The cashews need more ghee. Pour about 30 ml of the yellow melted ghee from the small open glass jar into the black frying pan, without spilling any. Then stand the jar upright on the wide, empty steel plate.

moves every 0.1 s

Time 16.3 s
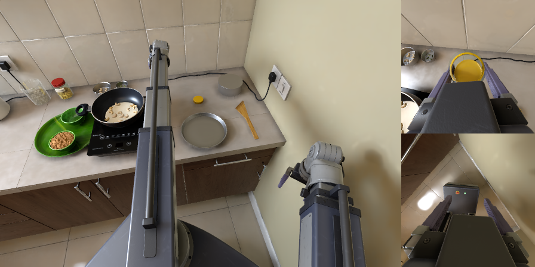C551 R582677323500600500583500445080e574615300 L439661492471574560590500543067e461615431

L446498449500476500500
L446499448499477501500
L446499448497479503500
L447499448494484506500
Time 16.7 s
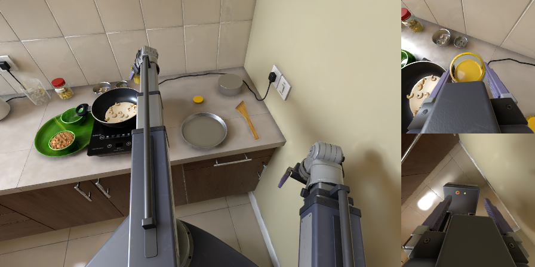C551 R582677323500600500583500445080e574615300 L417662471453575547573503569067e452615418

L447499448487494511500
L449498448479503515500
L452498451473509516500
L457498456471513515500
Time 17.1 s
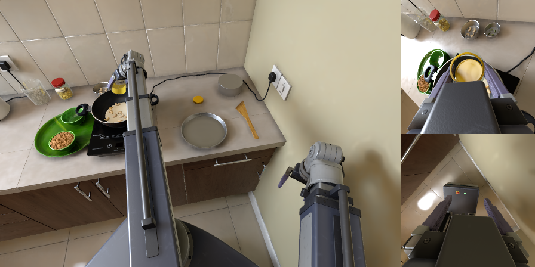C551 R582677323500600500583500445080e574615300 L396662451439575528572537559067e442615410

L463498462470516512500
L470498467469518510500
L477498474470519508500
L483498481471520506500
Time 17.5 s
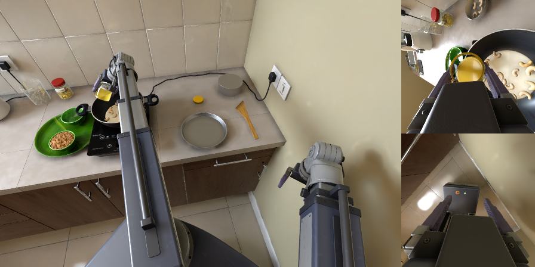C551 R582677323500600500583500445080e574615300 L384662438434575512575564517067e434615407

L490498488473520504500
L495498493475520503500
L499498497480518502500
L501498499484516502500
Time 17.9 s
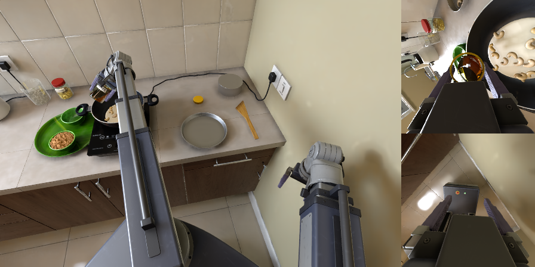C551 R582677323500600500583500445080e574615300 L382662436434575505571565475067e432615408

L501498499488513501500
L501498499491509501500
L501498499494507500500
L502498500495506500500
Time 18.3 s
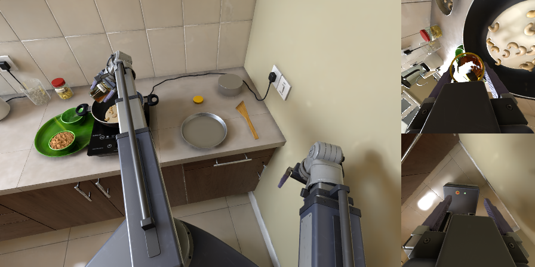C551 R582677323500600500583500445080e574615300 L382662436434575505566562458067e432615409

L501498499496505500500
L501498499496505500500
L501498499495505501500
L501498500495505501500
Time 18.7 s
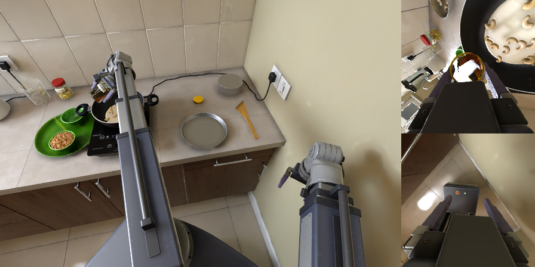C551 R582677323500600500583500445080e574615300 L382661436433574505562559449067e432615409

L501498500495506500500
L501498499495506500500
L501498499495506500500
L501498499495506501500
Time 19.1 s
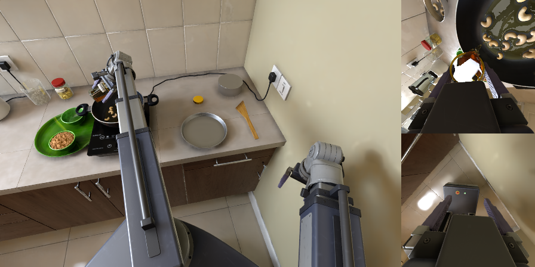C551 R582677323500600500583500445080e574615300 L382662436434575505557555439067e432615409

L501498499495506501500
L501498499494506500500
L501498500494506500500
L501498500494507500500
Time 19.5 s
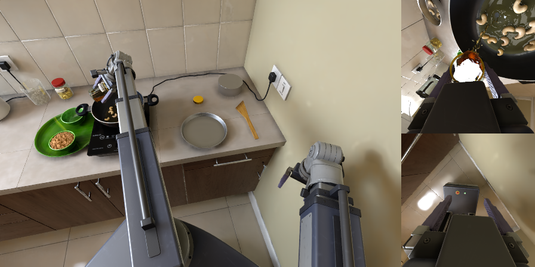C551 R582677323500600500583500445080e574615300 L382662436433575505551550430067e432615409

L501498499494507501500
L501498499494507501500
L501498499494507500500
L501499500494507500500
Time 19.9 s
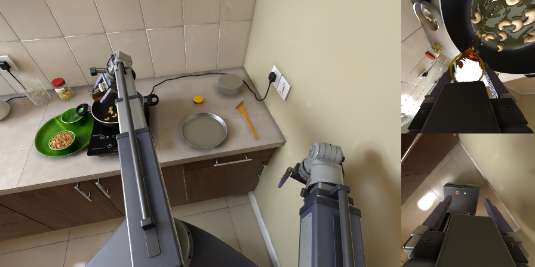C551 R582677323500600500583500445080e574615300 L382662436434575505543544421067e432615409

L501498499495506500500
L501498499496504501500
hold
hold
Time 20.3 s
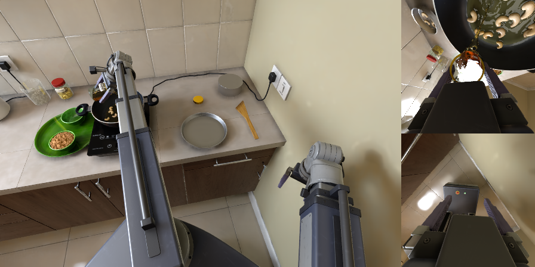C551 R582677323500600500583500445080e574615300 L382661436433574505539540417067e432615409

hold
hold
hold
hold
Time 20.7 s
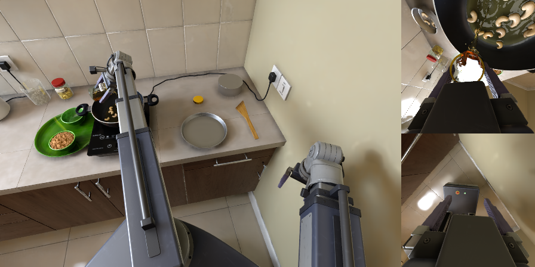C551 R582677323500600500583500445080e574615300 L382661436433574505539540417067e432615409

hold
hold
hold
hold
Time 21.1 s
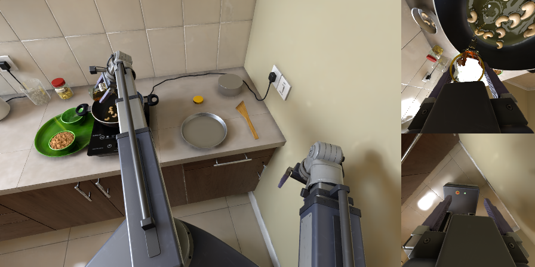C551 R582677323500600500583500445080e574615300 L382661436433574505539540417067e432615409

hold
hold
hold
L502499499501500500500
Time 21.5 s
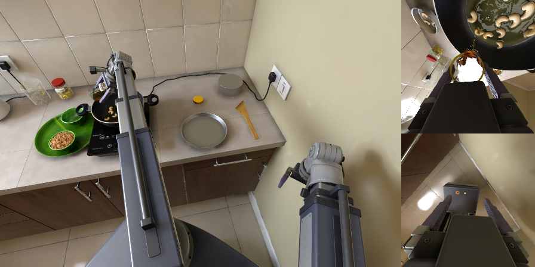C551 R582677323500600500583500445080e574615300 L382661436433574505539540417067e432615409

L502499499503497499500
L501498499506493499500
L500498500511487499500
L501498500516482499500
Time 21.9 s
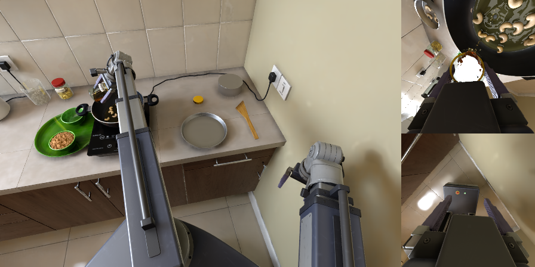C551 R582677323500600500583500445080e574615300 L382662436434575505550549428067e432615409

L501498499521476498500
L501498499525472498500
L501498499527471498500
L502498500529473497500
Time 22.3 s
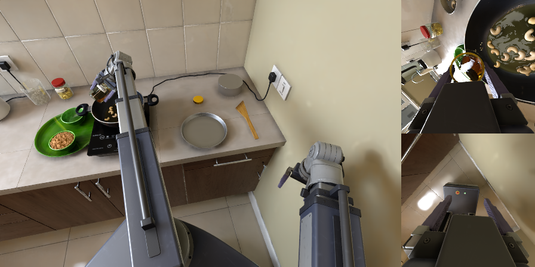C551 R582677323500600500583500445080e574615300 L382662436434575506571565473067e432615408

L508499500531476495500
L516499500533480493500
L530498499535484490500
L542498498536488487500
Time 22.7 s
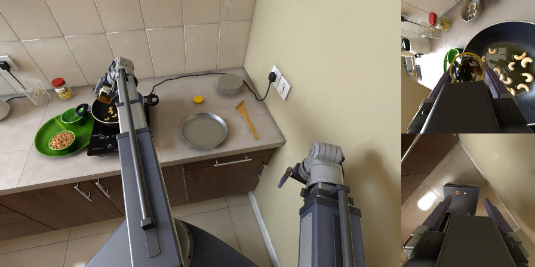C551 R582677323500600500583500445080e574615300 L390662436439575525579557524067e436615399

L556498496533493482500
L565498495530498479500
L570498494524503477500
L572498493518508477500
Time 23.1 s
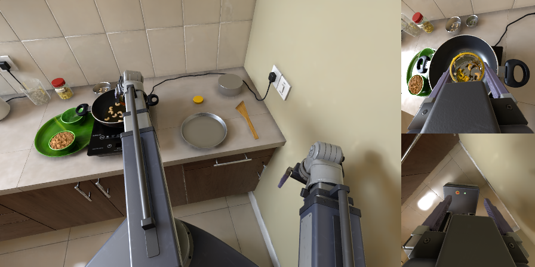C551 R582677323500600500583500445080e574615300 L417662434461575554590518541067e447615379

L572498492511517481500
L574498491505525487500
L575499491502533493500
L575499490500537498500
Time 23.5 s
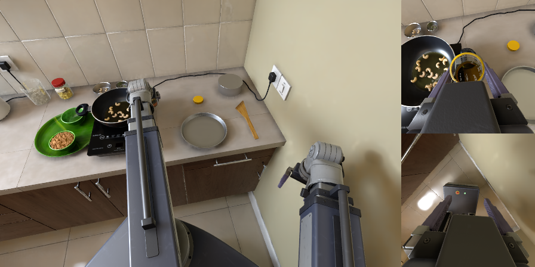C551 R582677323500600500583500445080e574615300 L446661430496575566600500507067e455615365

L574499489500539500500
L575499488500540500500
L574499487500540500500
L574499486500539500500
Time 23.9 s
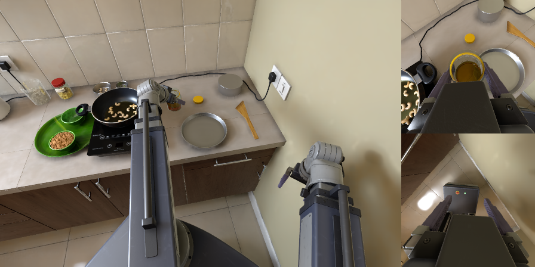C551 R582677323500600500583500445080e574615300 L476661425530575559589500454067e461615363

L571499486500537500500
L568499486500536500500
L557499487500531500500
L546498489500525500500
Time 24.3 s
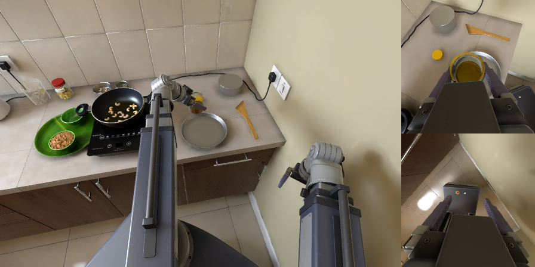C551 R582677323500600500583500445080e574615300 L502662420553575540560500420067e470615369

L531498492500518500500
L519499495500511500500
L510499498500506500500
hold
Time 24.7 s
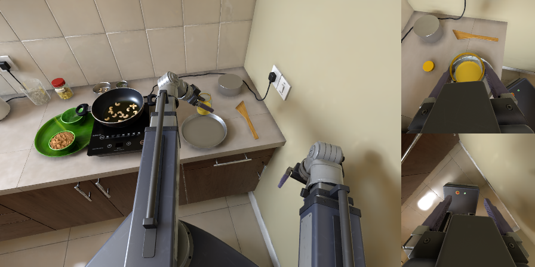C551 R582677323500600500583500445080e574615300 L509661418558575532548500412067e474615373

hold
hold
hold
L500499499
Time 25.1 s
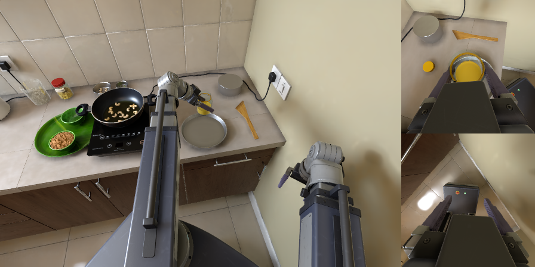C551 R582677323500600500583500445080e574615300 L509661418558575532548500412067e474615373

R500503500e500504500 L500502499e499504499
R500509500e500510500 L500508499e499510499
R501517499e500517500 L500516500e500517499
R501523499e500522500 L500522500e501522500
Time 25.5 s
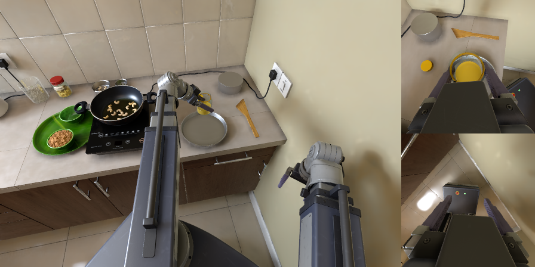C551 R582677323500600500583500445080e574613300 L509661418558575532548500412067e474613373

R500528500e500523500 L500527500e502523501
R500529500e500523500 L500528499e503523501
R500529500e500523500 L501528499e502523501
R501530499e500523500 L501526499e501523500
